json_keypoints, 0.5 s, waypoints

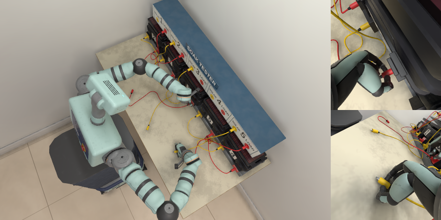R 413 -280 0, -17 5 -98, 26 97 0, 6, tips 15 26 90, 15 52 91, 6 37 62. L 621 -77 53, 34 -51 -79, 10 -81 57, 3, tips 12 -28 89, 15 -51 92, 6 -38 53. Base. Camera 206 -456 1265, 20 32 -93, 87 -49 2
{"right": {"points": [433.9, -286.2, 117.8, 410.1, -293.0, -0.3, 416.8, -268.0, -0.2], "thumb": [14.9, 25.7, 90.2], "index": [15.3, 51.6, 91.4], "middle": [5.6, 37.1, 61.8]}, "left": {"points": [579.9, -15.7, 147.5, 622.0, -86.7, 59.6, 619.7, -67.9, 46.4], "thumb": [12.3, -28.5, 89.5], "index": [14.9, -50.8, 92.2], "middle": [5.7, -37.7, 52.7]}, "base": [0.0, 0.0, 0.000]}

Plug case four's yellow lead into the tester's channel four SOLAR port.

{"right": {"points": [433.6, -286.5, 121.4, 410.6, -290.4, 3.3, 415.7, -271.1, 3.3], "thumb": [16.7, 46.4, 78.5], "index": [19.2, 31.1, 77.8], "middle": [5.7, 37.1, 58.8]}, "left": {"points": [556.0, -0.6, 164.3, 598.0, -76.1, 79.4, 594.7, -48.4, 59.9], "thumb": [13.4, -21.2, 90.4], "index": [14.0, -58.0, 91.2], "middle": [5.7, -37.7, 57.7]}, "base": [-0.2, 0.0, -0.001]}
